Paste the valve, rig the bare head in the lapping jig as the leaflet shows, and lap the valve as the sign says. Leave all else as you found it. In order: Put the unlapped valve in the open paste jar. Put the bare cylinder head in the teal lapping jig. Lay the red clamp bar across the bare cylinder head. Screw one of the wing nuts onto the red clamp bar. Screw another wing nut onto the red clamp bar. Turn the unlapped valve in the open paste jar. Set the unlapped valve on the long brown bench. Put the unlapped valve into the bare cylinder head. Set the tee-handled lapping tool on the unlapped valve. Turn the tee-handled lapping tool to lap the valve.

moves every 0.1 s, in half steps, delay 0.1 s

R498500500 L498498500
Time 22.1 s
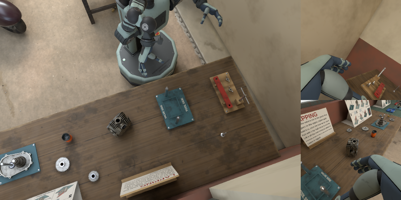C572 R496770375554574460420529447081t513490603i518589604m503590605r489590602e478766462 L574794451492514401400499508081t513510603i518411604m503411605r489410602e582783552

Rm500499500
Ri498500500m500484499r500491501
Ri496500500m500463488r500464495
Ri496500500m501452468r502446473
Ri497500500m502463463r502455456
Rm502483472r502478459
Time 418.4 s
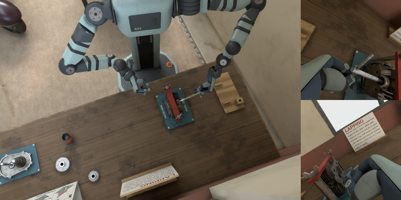C572 R492806362597517483483500401000t517537567i515540604m505537562r492534555e391784387 L549803356409529471459433561000t513453599i519461604m504468599r491464547e613744442

L523508486399528465500
L523502486399528467500e494510444
L521496486395530466500e490524416
L517490487397528466500
L509492494430518476500
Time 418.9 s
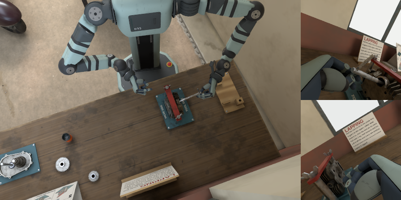C572 R492806362597517483483500401000t517537567i515540604m505537562r492534555e391784387 L551804351409530470478528594000t513453599i519461604m504468599r491464547e611752430

L501496498469506491500
L496498499
L492500500498500500500t506473479
L492500500
hold
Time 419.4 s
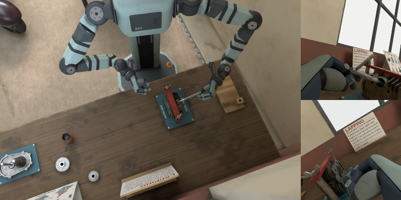C572 R493806363597517484483500401000t517537567i515540604m505537562r492534555e392784387 L551804350410529469482541590000t513452599i519461603m504468599r491464547e610754425

Lt506474480
hold
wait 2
L496500501
L493500498
L491498498
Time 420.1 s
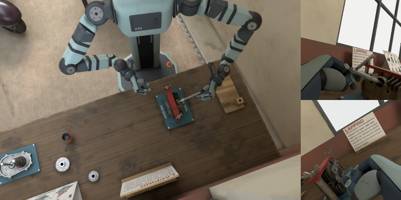C572 R493806363597517483483500401000t517537567i515540604m505537562r492534555e391784387 L550804350410529469482541590000t513452599i519461603m504468599r491464547e610754424

hold
Lt506475480
Lm499509494
hold
L502496501
L507494504
L512494505i494517490m499509493
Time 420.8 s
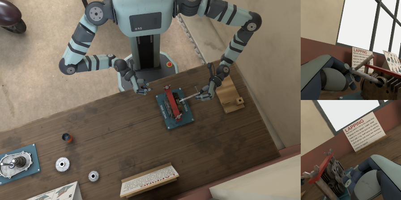C572 R493806362597517483483500401000t517537567i515540604m505537562r492534555e391784387 L550804350410529469482541590000t513451599i519462603m504469599r491464547e609754424

L512494507
L510494508518494506500
L507492511554480518500i494518489
L502490516585470528500
L500490518597468534500
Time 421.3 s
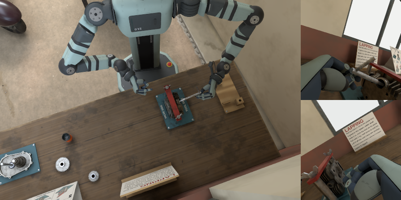C572 R492806362597517483483500401000t517537567i515540604m505537562r492534555e391784387 L551804351410530469472516595000t513452599i519462603m504468599r491464547e611751430

L500490516597468534500
L499488513599468533500
L500486510603466534500
L502484508607464533500
L503484505611464534500e489438422
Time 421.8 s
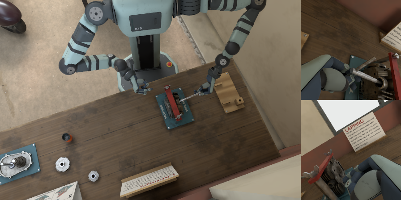C572 R492806362597517483483500401000t517537567i515540604m505537562r492534555e391784387 L549802355409529470459423550000t512451599i519462603m504468599r492464546e613742439

L505484503613464534500e479438408
L506484501613462534500
L508484498612462536500
L509486496612462536500
L511488495614464536500
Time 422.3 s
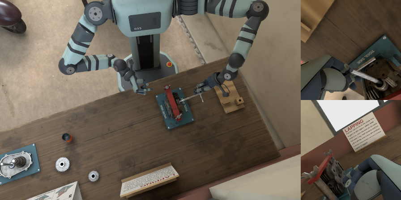C572 R492806362597517483483500401000t517537567i515540604m505537562r492534555e391784387 L548799355409529469484410460000t512451599i519462603m504468599r491464547e608731421

L513488493612464536500
L513488493612464538500
L511488493606466536500
L509490504541486515500
L504492517458514488500
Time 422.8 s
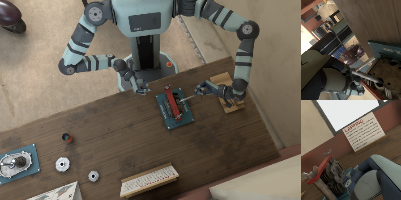C572 R492806362597517483483500401000t517537567i515540604m505537562r492534555e391784387 L548797352409530470525481405000t513451599i519462603m504468599r491464547e597736400

L503498528406530470500
L505504530390536463500
L510512522388536462500
L513516517388536462500
L514518513390536461500t506476481e539526591
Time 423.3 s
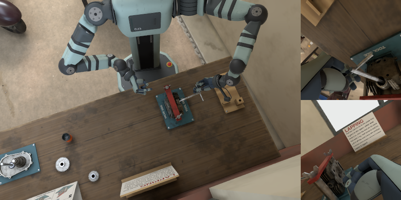C572 R492806362597517484483500401000t517537567i515540604m505537562r492534555e391784387 L547798356409529470489414451000t513451599i519462603m504469599r491464547e605730416

L515518511390536461500
L516518504388536462500
L516518500388534462500
L517516496390532461500
L518512491394530462500
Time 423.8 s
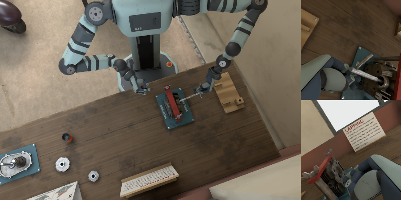C572 R492806362597517483483500401000t517537567i515540604m505537562r492534555e391784387 L549803356409529470459423550000t513451599i519462603m504469599r491464547e613741438

L517508487399530465500
L519506485401530465500
L519502485399530465500
L517494485392530465500e483532407
L512488491420522475500t505476482
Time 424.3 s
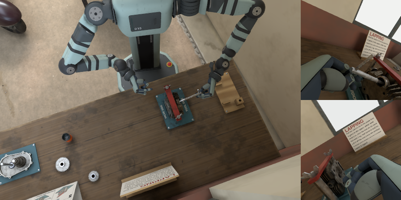C572 R492806362597517483483500401000t517537567i515540604m505537562r492534555e391784387 L551805352409530470470505595000t513451599i519462603m504469599r491464547e613748437

L507488504494498499500
L503488514561478522500
L501488520590468531500
L500490518597468534500
L501488512599468533500
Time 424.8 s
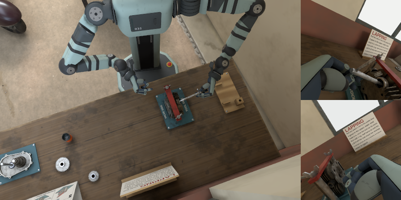C572 R492806363597517484483500401000t517537567i515540604m505537562r492534555e392784387 L550803353410529469463481591000t512452599i519462603m504469599r492464547e613747439

L502486508603466534500
L502484508607464533500
L503484505611462534500e490440424
L505484503611462534500
L506484501614462536500
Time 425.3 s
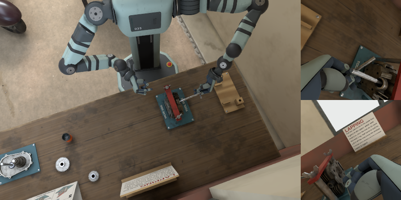C572 R492806362597517483483500401000t517537567i515540604m505537562r492534555e391784387 L548801355409529470463410523000t512452599i519462603m504469599r491464547e613738435

L508484498612464536500
L510484498612464536500
L511486495612464536500
L513488493614464536500
L513488493612464536500
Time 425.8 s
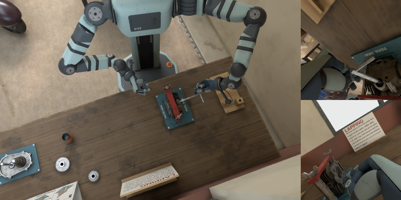C572 R492806362597517483483500401000t517537567i515540604m505537562r492534555e391784387 L548798354409530470501430428000t512451599i519462603m504469599r491464547e604730412

L513488493610464537500
L512490497581474527500
L513494501538488513500
L512494505509496504500
hold
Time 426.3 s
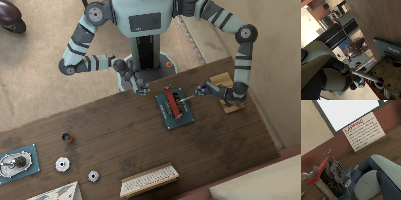C572 R492806362597517483483500401000t517537567i515540604m505537562r492534555e391784387 L548796351409530470528491405000t512451599i519462603m504469599r491464547e596738398

hold
L508498515457514486500
L504500524413528472500
L503502530392536465500
L505508528390536461500
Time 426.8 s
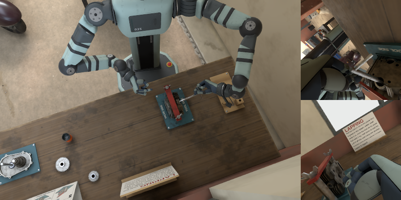C572 R492806362597517484483500401000t517537567i515540604m505537562r492534555e392784387 L547797354409529470509444418000t512451599i519462603m504469599r491464547e602732408

L509512520390536461500e541490585
L513516517388536462500
L514518513388536462500
L515518509388536462500
L516518504390536461500
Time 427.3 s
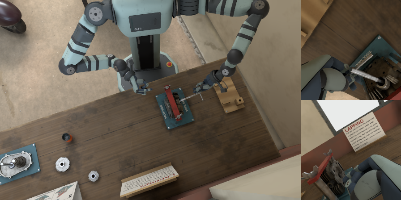C572 R492806362597517484483500401000t517537567i515540604m505537562r492534555e391784387 L547800356409529470471404495000t512451599i519462603m504470598r491464547e610733426

L516516498390534461500
L517514494392532463500
L518512491394530464500
L517508487399530465500
L519506485401528465500
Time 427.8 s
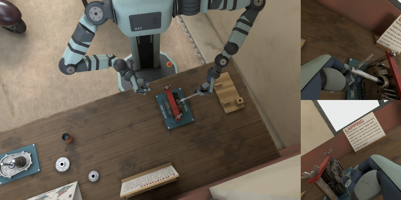C572 R492806363597517483483500401000t517537567i515540604m505537562r492534555e391784387 L549804355409529470459455580000t512451599i519462603m504470598r491464547e613746444

L519500485397530466500
L517492485392532465500e481538408
L511488493433518477500
L508488506512492505500
L504486516570474526500
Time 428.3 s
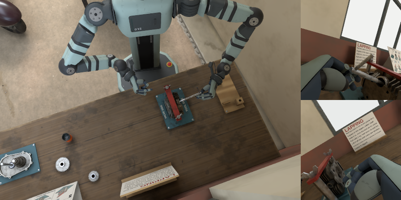C572 R492807362597517483483500401000t517537567i515540604m505537562r492534555e391784387 L551804350410530470478527594000t512451599i519462603m504470598r491464547e611752428

L501488520593468533500
L500490516597468534500
L501488512599466533500
L500486508603466534500
L501486506607464533500
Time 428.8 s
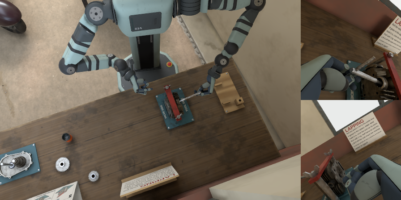C572 R493806363597517483483500401000t517537567i515540604m505537562r492534555e391784387 L549803354409529470458443571000t512451599i519462603m504469598r492464547e613746444

L503484505611464534500e486438419
L505484503611462534500
L506486501614462536500
L508486498614462536500
L509486496612462536500
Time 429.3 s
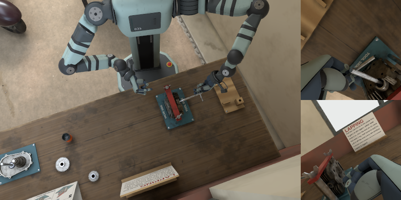C572 R492806362597517483483500401000t517537567i515540604m505537562r492534555e391784387 L548800355409530470477405477000t512451599i519463603m504469598r491464547e609732425

L511488493612462536500
L511490493612464536500
L511490493612464538500
L511490493603466534500
L507492504534488512500
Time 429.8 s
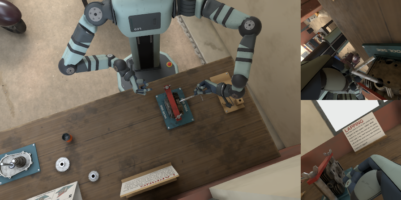C572 R492806362597517483483500401000t517537567i515540604m505537562r492534555e391784387 L548797352409530470520468407000t512451599i519463603m504469598r491464547e599734403

L505494519451516483500
L503500528401532467500t505477483
L505506528390536463500
L510512522390536463500e541488583
L513516517390536461500
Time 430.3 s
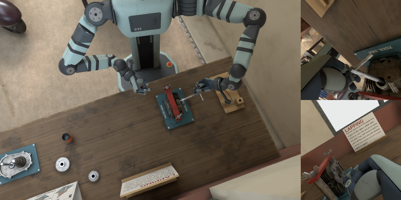C572 R492806363597517483483500401000t517537567i515540604m505537562r492534555e391785387 L547798355409530470496423436000t512451599i519463603m504470598r491464547e603730412

L515518513388536462500
L515518509388536462500
L516518504388536462500
L516516500390534461500
L517516496392532463500
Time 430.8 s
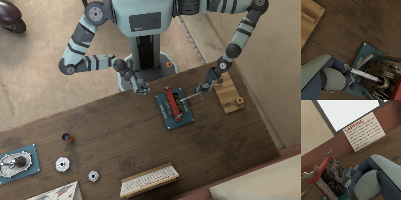C572 R492806363597517484483500401000t517537567i515540604m505537562r492534555e391784387 L548802356409529470461414533000t512451599i519463603m504470598r491464547e612738434

L518512491394530464500
L519508487399530465500
L519506485401528465500m499507495
L519500485397530466500t505478484e491520432
L517492485392532465500
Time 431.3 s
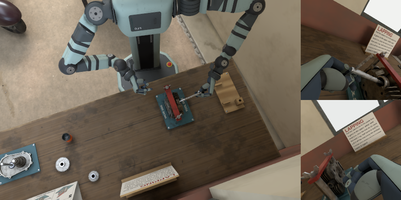C572 R492806362597517483483500401000t517537567i515540604m505537562r492534555e391784387 L550805353409530470465488593000t512451598i519463603m504470598r491464547e613747440

L514488490406526470500
L512490497446514482500
hold
L510494506
hold
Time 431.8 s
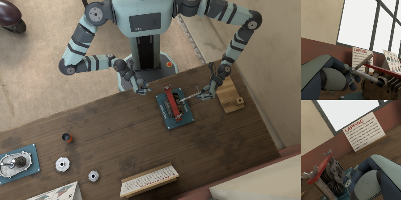C572 R492806362597517483483500401000t517537567i515540604m505537562r492534555e391784387 L551804350410530469483540590000t512451599i519463603m504470598r491464547e610753425

L512494505516492506500
L509494510554480520500
L504492516584470531500
L503490520595468534500
L502490516597468534500
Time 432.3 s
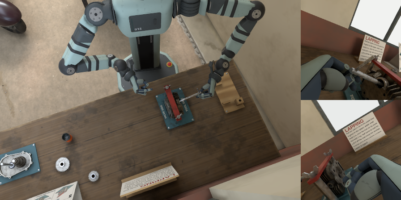C572 R492806362597517484483500401000t517537567i515540604m505537562r492534555e391784387 L550804352410529469467497594000t512451599i519463603m504470598r491464547e613748435

L501488512601468533500
L500486510603466532500
L502486508607464533500
L503486505611462534500e486436419
L505484503611462534500e478436411
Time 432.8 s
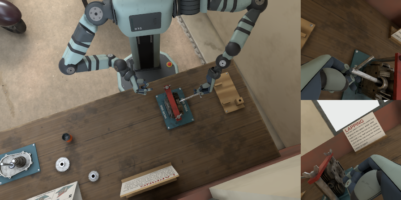C572 R492806362597517483483500401000t517537567i515540604m505537562r492534555e391784387 L549802355409529470460418541000t512451599i519463603m504470598r491464547e613741439

L506486501614462536500e471446408
L508486498612462536500
L509486496612462536500
L511488493612464536500
L513490493614464538500
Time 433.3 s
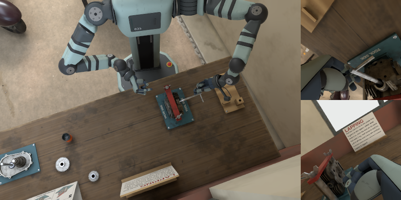C572 R492806362597517483483500401000t517537567i515540604m505537562r492534555e391784387 L547798354409530469493419442000t512451599i519463603m504470598r491464547e606730416

L513490493612464536500
L511490493606464536500
L509492504541486515500
L505494519458514488500
L503498528406530468500
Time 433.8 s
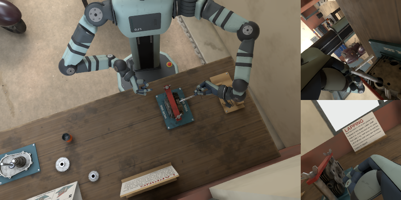C572 R492806362597517483483500401000t517537567i515540604m505537562r492534555e391784387 L547797352409530470522473406000t512451599i519463603m504470598r491464547e598737401

L505506530390534463500
L510512522390536461500
L513516517390536461500
L515518513390536461500e539526589
L515518511388536462500
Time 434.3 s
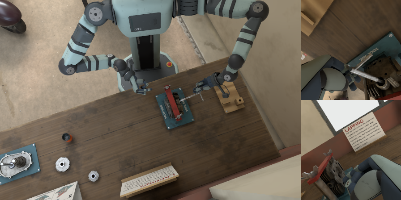C572 R492806362597517484483500401000t517537567i515540604m505537562r492534555e391784387 L547799356409529469480407470000t513451599i519463603m504470598r491464547e607730420

L516518506388536462500
L516518500388534462500
L517516496392532463500
L518512491396530464500t504479484i495516490
L520508489398530463500
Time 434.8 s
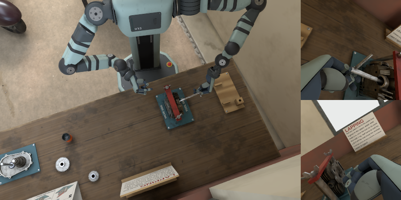C572 R492806363597517484483500401000t517537567i515540604m505537562r492534555e391784387 L549804355409529470458436565000t513451599i519463603m504471598r491464547e613744442

L521506486399528465500
L521502485399528465500t504479485
L519494485392532465500m499507494e483532407
L515488492419524473500
L509488504494498499500
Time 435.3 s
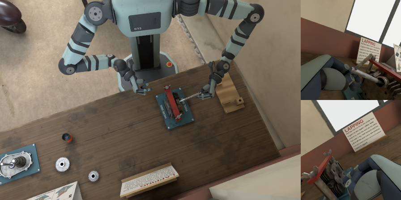C572 R492806362597517483483500401000t517537567i515540604m505537562r492534555e391784387 L550804351409530470477524594000t512451599i519463603m504471598r491464547e612749431

L505488513561476522500
L503488520591468533500t504478484m499507494
L502490518597466534500
L501488512599466533500
L502486510603466534500
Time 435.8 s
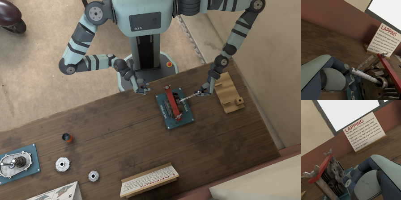C572 R492806363597517484483500401000t517537567i515540604m505537562r492534555e391784387 L549803354409529469460463584000t512451599i519463603m504471598r492464547e613747442

L504486507608464535500m499507495
L503486505611464534500e487440421
L505484503611462534500e478436413
L507484502611462534500e469444409
L510484498611462534500
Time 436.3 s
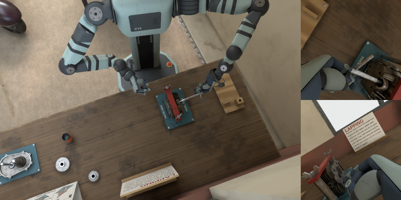C572 R492806362597517483483500401000t517537567i515540604m505537562r492534555e391784387 L548800355409529470469405502000t512451599i519463603m504471598r491464547e611735430

L510488498614462536500
L511488495612462538500
L513490493612464538500
L513490493612464536500
L513490493610464537500t505478484m499508493
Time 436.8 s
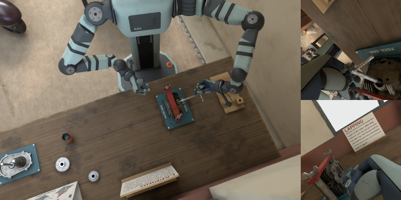C572 R492806362597517483483500401000t517537567i515540604m505537562r492534555e391784387 L547797353409530470514454412000t512451599i518463603m504471598r491463547e599733404

L509492504549482517500
L506494517467512490500t505479485
L505498528408530469500m499507494
L507504529390536463500
L510510524388536464500
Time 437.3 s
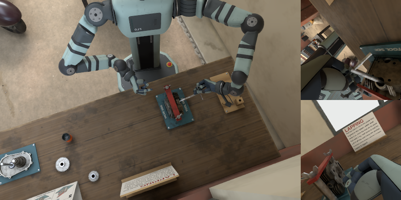C572 R492806362597516483483500401000t517537567i515540604m505537562r492534555e391784387 L547797355409530470503432426000t513451599i519463603m504471597r491464547e603730411

L513516519390536461500e540504587
L516518515390536461500
L517520510388536462500
L516518506388534462500
L517518502388534462500
